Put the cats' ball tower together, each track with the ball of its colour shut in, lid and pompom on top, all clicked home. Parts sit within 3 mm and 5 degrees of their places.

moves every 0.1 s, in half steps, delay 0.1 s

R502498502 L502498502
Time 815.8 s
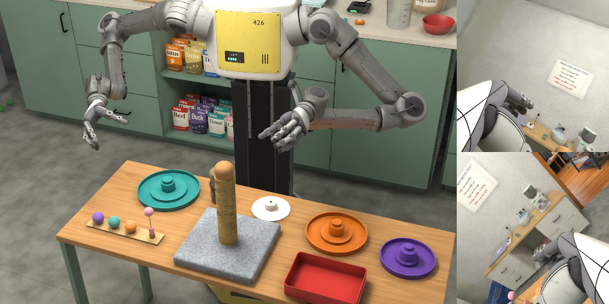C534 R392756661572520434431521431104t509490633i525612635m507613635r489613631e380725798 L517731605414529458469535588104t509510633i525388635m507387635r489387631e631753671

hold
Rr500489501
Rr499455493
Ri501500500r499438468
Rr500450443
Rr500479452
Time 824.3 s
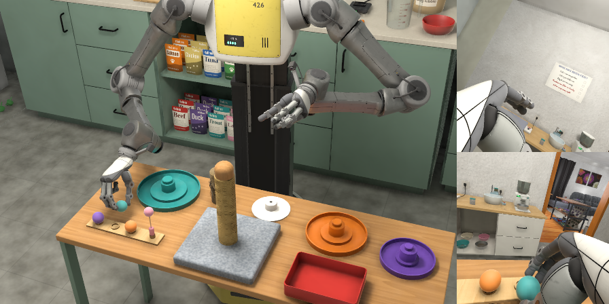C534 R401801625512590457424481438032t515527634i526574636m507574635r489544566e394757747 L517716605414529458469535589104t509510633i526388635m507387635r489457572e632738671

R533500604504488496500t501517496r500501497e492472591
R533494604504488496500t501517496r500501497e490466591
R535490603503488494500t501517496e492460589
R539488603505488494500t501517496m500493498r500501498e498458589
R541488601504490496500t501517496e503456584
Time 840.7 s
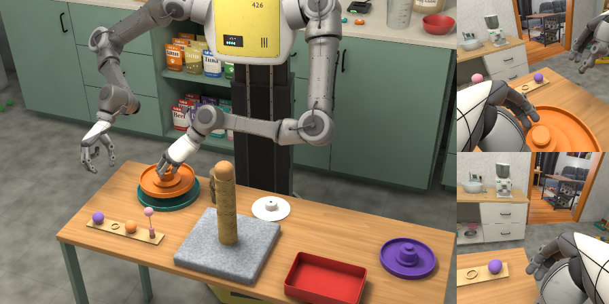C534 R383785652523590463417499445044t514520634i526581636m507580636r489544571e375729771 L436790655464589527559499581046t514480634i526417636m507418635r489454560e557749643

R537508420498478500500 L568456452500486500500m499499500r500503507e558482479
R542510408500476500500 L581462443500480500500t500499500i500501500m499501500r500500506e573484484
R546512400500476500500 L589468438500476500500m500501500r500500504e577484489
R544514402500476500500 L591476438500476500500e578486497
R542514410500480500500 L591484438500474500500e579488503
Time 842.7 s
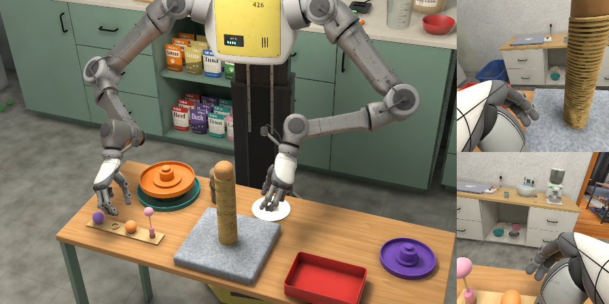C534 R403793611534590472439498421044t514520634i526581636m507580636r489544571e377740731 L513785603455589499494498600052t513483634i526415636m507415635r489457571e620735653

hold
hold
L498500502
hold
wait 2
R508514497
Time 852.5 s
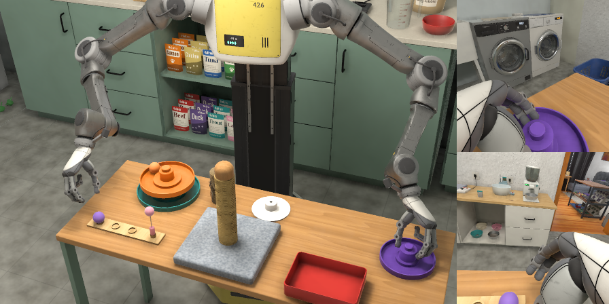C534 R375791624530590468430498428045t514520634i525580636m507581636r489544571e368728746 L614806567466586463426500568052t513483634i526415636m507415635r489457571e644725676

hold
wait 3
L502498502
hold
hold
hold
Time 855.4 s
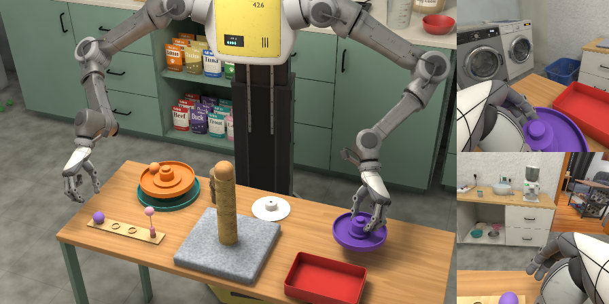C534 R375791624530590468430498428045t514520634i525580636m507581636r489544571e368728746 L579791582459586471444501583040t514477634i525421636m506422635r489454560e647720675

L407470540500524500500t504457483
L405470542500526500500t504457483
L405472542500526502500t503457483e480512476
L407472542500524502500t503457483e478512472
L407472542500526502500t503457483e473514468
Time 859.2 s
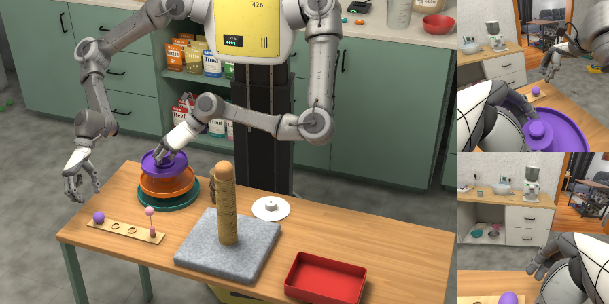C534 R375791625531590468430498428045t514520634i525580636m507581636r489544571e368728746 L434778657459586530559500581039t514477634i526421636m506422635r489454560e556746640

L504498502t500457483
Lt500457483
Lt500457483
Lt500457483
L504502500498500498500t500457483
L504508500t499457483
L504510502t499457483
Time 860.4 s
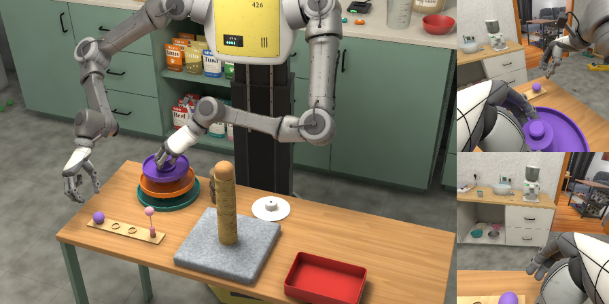C534 R375791625531590468430498428045t514520634i525580636m507581636r489544571e368728746 L435782656460587529559500581039t514477634i526421636m506422635r489454560e556747642

Lt499457483
Lt499457483
L502504502t499457483
L502514502t499457483
L502520502t499457483
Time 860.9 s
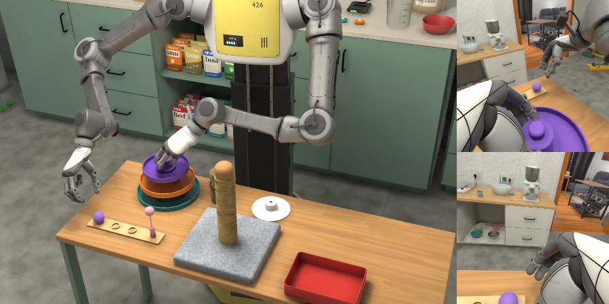C534 R375791625531590468430498428045t514520634i525580636m507581636r489544571e368728746 L435783656460587529559500581039t514477634i526421636m506422635r489454560e557748642

L504526502t499457483m500520493
L502530500t505457483m499521492
L502530500t505457484
L502522502t505457483e498502500
L502510502t505457484e498498496
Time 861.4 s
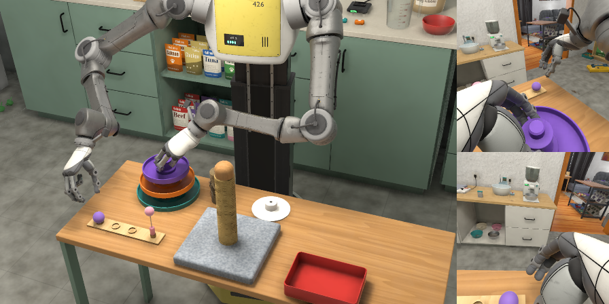C534 R376791625530590468430498428045t514520634i525580636m507581636r489544571e368728746 L435784656459586529559501580039t514477633i526421635m506422635r489454560e557749643

L502498500t505457484e497496494
L504486502t505457484e497494494
L504482502t505457483e497492494
Lt505457483
Lt505457483
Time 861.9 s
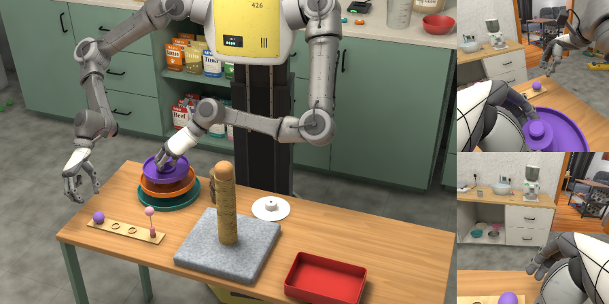C534 R375791624531590468430498428045t514520634i525580636m507581636r489544571e368728746 L435783656460587529559500581039t514477634i526421635m506422635r489454560e557747641

L502490502t505457483
Lt505457483
Lt505457483
Lt505457483
Lt505457483
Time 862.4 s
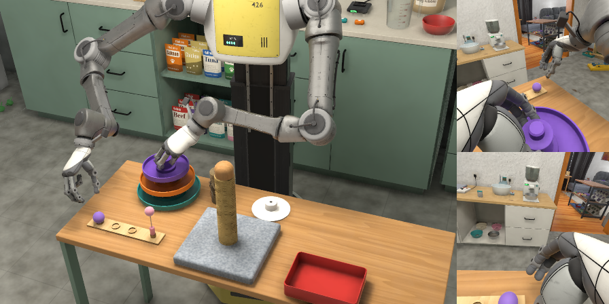C534 R375791625531590468430498428045t514520634i525580636m507581636r489544571e368728746 L435782656460587529559500581039t514477634i526421635m506422635r489454560e556747641

R504500502 L504496502t503466490i498518496m500516495
R506510497 L504502502t501488498i499506499m500506499
R509522493 L504506502t500501500i500499500m500500499
R515536489 L502502500m500499500
R519544484 L502494500i500499500
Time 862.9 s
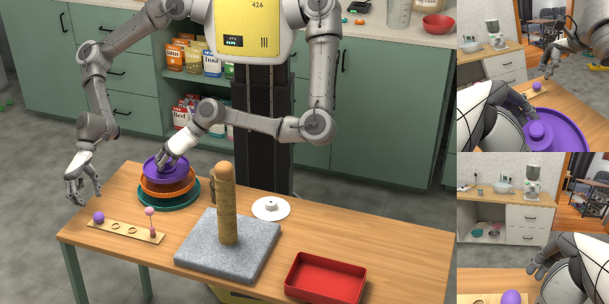C534 R376795623531590468430498428045t514520634i525580636m507581636r489544571e370730745 L435784656460587529559500581043t514480634i525420635m506421635r489454560e557748642

R521546484500500500500 L508476497t500499500i500499500m500499500
R519542486 L514460495t500501500i500497500m500497500
R513532489 L531450489500496498500t499506499i500494500m500494500r500501503e516478475
R509522493 L549448482500490498500t499504500i500496500m501495500r500502506e530476473
R508510497 L570454468500486496500t500502500i500499500m501498500r500503507e550480478
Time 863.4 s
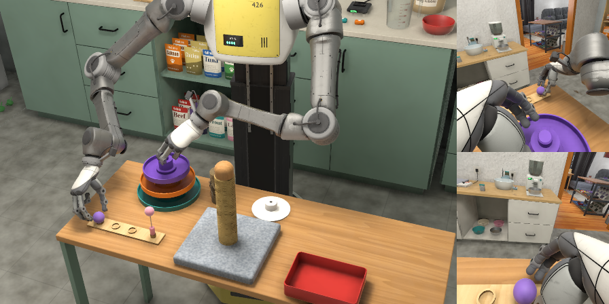C534 R380806619531590468430499428045t514520634i525580636m507581636r489544571e376739740 L439775654460587528557500582052t513484633i525415635m506416635r489455562e559745639

L587464456500482496500t500499500r500501506e567482482
L594480448499480494500r500500504e577484489
L593494440497478494500t500499500r500500503e578486497
L591510438497476494500e579490505
L591522440499474492500e577494511
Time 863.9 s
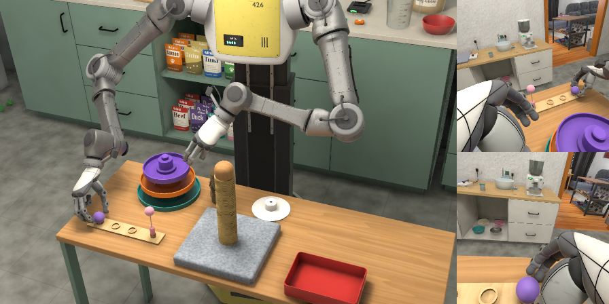C534 R381807619531590468430498428045t514520634i525580636m507581636r489544571e377741740 L464769638458589519539499592052t513484634i525415636m506415635r489457571e582740636

L592530446499474492500e574498520
L594536452497474492500e574500526
L597540462497474492500e575502532
L600540471497474494500e574502538
L603538485497474494500e574502544
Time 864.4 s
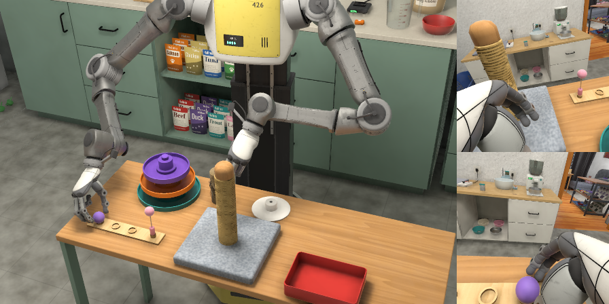C534 R381807619531590468430498428045t514520634i525580636m507581636r489544571e377741740 L487778626461592509518498598052t513483634i525415636m506415635r489457571e598740642

L606534495497474494500e572498548
L607532505497476494500e573496554
L606530513499478494500e573492556
L598526520499482494500e569486554
L586522523500486496500e560484549
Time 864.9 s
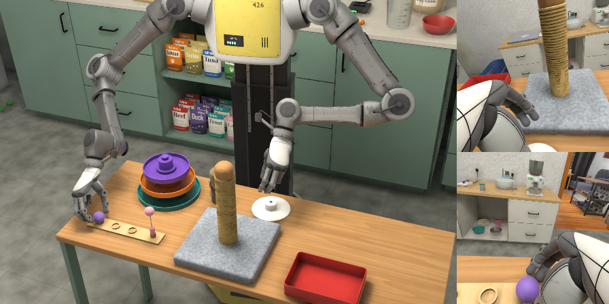C534 R381807619531590468430498428045t514520634i525580636m507581636r489544571e377741740 L516787626464593499496499600052t513483634i525415636m506415635r489457571e619739656

L558522519500490496500e539492535
L529522512500494498500e516500521
L510512505
hold
hold
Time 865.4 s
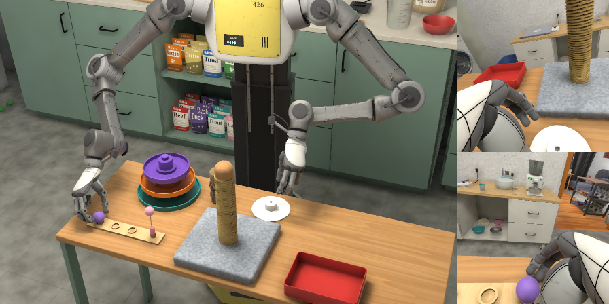C534 R381807619531590468430498428045t514520634i525580636m507581636r489544571e377741739 L527792629466594497489500599052t513483634i525415636m506415635r489457571e629737665

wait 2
L500500502
hold
L500500502
hold
L500498502
hold
Rt500502500i500498500m500498500
R500500500t501505500i500495500m500494500
Ri500495500
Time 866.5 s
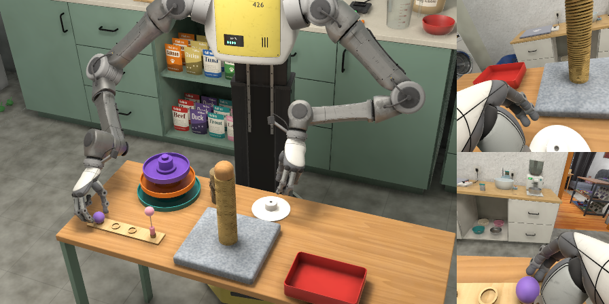C534 R381807619531590468430498428042t514521634i525579636m507580636r489544571e377741739 L526792630466594497489500599052t513483634i525415636m506415635r489457571e628737665

R502500500t501504500i500495500m500494500
R502500500t501504500i500495500m500494500
R502500500t500499500i500499500m500497500
Rt500506499i500497499m500498499
Rt501513497i499494498m500495497r500500497
R502496502t501516496i499493498m500494497
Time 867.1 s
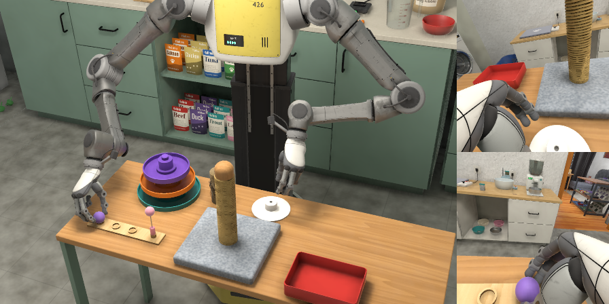C534 R381808619531590468430498428033t514525634i526574635m507573636r489544571e378741739 L526792630466594497489500599052t513483634i525415636m506415635r489457571e628737665

R502480502t501515497r500500497
R506462505500498500500t501515497i499492498m500493498r500500497e480476504
R520452522500494502500t501514497r500500497e476468520
R538450541498490502500t501514497r500501497e477466536
R553446558498484502500t501516496r500501497e478464550
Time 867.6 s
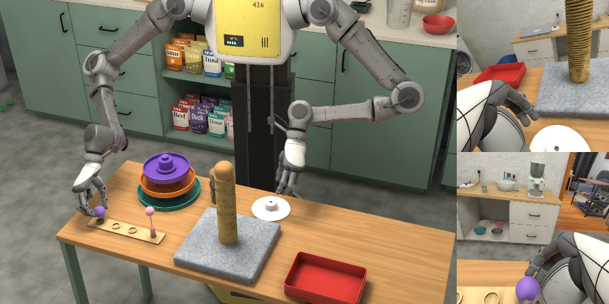C534 R383801621531590469432498427031t515526634i525574635m507573635r489544566e374737741 L526792629466594497489500599052t513483634i525415636m506415635r489457571e628737665

R562446567498478502500t501517496i499491498m499492497r500501497e477458556
R564444571496476502500t501517496r500501497e477452554
R564442569496474502500t501517496
R566446569498474502500t501517496r500501498
R568452572498474502500t501517496r500501499
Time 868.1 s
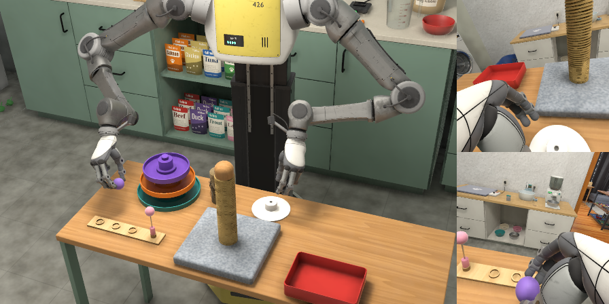C534 R398787638533590472446493416031t515526634i526573635m506573635r489546561e369726756 L526792630466594497489500599052t513483634i525415636m506415635r489457571e628737665

R571460576498474502500t501517496
R571464576498476502500t501517496
R564474569498480502500t501517496m500493498
R553484558498486500500t501517496e503482534
R533500537500492498500t501517496
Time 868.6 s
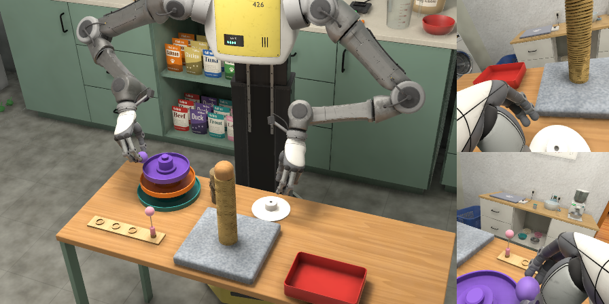C534 R418776659535591477466490406031t515526634i526574635m506573635r489547560e368715771 L526792630466594497489500599052t513483634i525415636m506415635r489457571e628737664

R515510517500496498500t501517496
R506508505t501517496
R502502504500498500500t501517496
Rt501517496
Rt501517496
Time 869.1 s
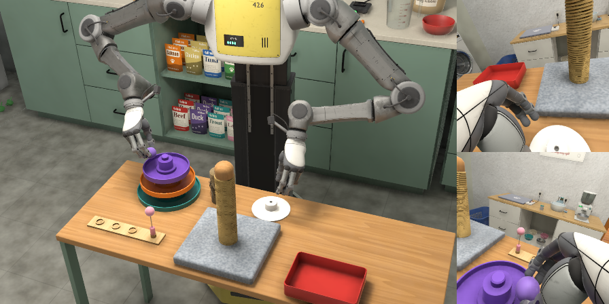C534 R421777662537590478469490405031t515526634i526574635m506573635r489547560e368716773 L526792630466594497489500599052t513483634i525415636m506415635r489457571e628737664

R500500500t501517496
R500510500t501517496
R500522500t501517496
R500526500t501517496
R500526502t500517496
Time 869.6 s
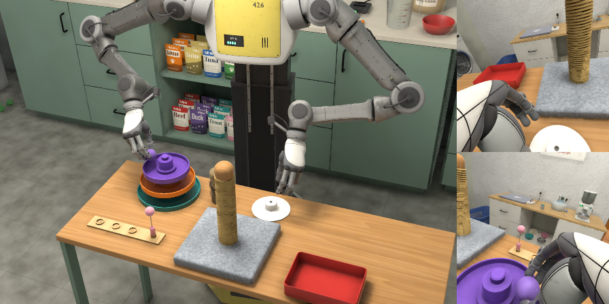C534 R421781662537590478469490405031t515526634i526574635m506573635r489547560e370719773 L526792630466594497489500599052t513483634i525415636m506415635r489457571e628738664

R500522502t500517496
R500518502t500517496
Rt500517496
R502502502t500517496
Rt500517496
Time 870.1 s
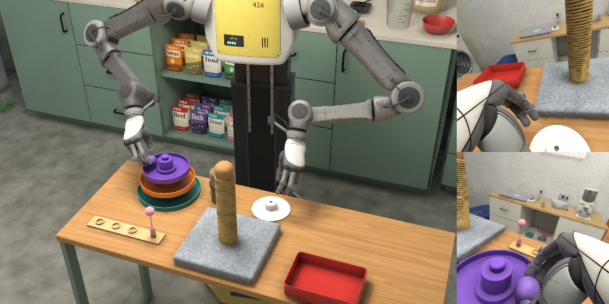C534 R420785662537590478469490405031t515526634i526574635m506573635r489547560e372722774 L526792630466594497489500599052t513483634i525415636m506415635r489457571e628738664

Rt500517496
Rt500513497i499493498m500494498 L500500502t500499500i500502500m500501500
Rt500504499i500498499m500498499 L496512500t500497500
R500500502t500499500i500501500m500501500 L492524501t501488499i500506499m500506499r500500498
L488538501t500499500i500501500m501500500r500500501
R502494502i500501500m500501500 L482548502m500500501r500500501e476524506
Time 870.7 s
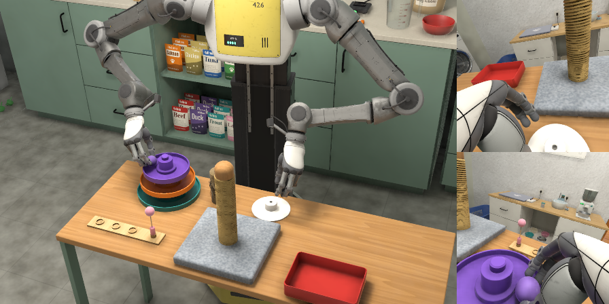C534 R420786662537590478469490405033t514525634i526574635m506574635r489547560e372722774 L525794629466594497489500599045t514479634i525418635m506417635r489457571e627739665

R502478502t500499500i500501500m500501500 L482550502m500499501e476524504
R500462500t500497500i500503500m500503500 L484544499498500500500e478522504
R500454498t499495500i500505500m500506500r500499503 L490534499e482518504
R494454495500500498500t500497500r500497506 L494524501e488510503
R472464480499502494500r500497507 L496512502
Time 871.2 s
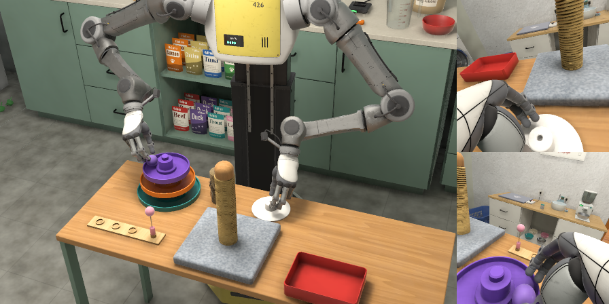C534 R420779662537590478469490405041t514522634i526578635m506578635r489546561e369717773 L521807629467594496489500599048t513481634i525418636m507417636r489457571e621745666

R453478462501502490500r500498507
R441498447503504488500r500500505
R438516435501504484500
R444532431500504482500
R450540430501504484500r500500501
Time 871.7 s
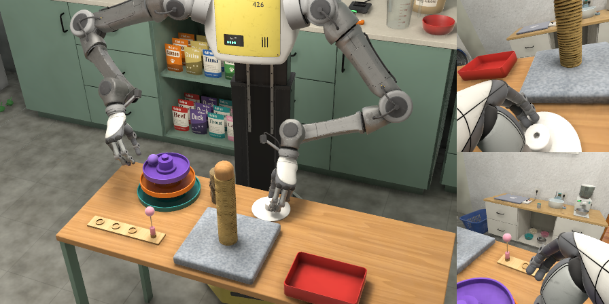C534 R408776650545586478466494406044t514520634i526581635m506581635r489544570e363709764 L520808629466594496489500599048t513481634i525418635m507417636r489457571e621746667

R452536436501504486500
R453530444501504488500
R462520459
R478512476500502498500
R491506491
